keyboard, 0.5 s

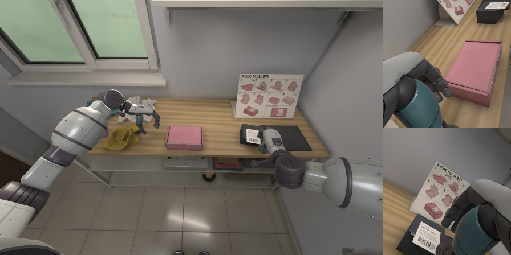R 344 584 400, 11 87 49, 19 -50 85, 32, tips 22 32 153, 30 84 154, 6 85 154. L -229 613 514, 12 97 -20, -75 -4 -66, 54, tips 21 -16 154, 30 -90 155, 6 -90 155. Base. Head 1 50. Camera 1514, 0 77 64, 100 0 0

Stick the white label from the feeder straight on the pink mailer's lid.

R> d1 f6 w4 i3 L> d6 r4 w4 i4 e17 j9 x20 thumb 1 -10 -1 index 0 6 -1 middle 0 4 -1
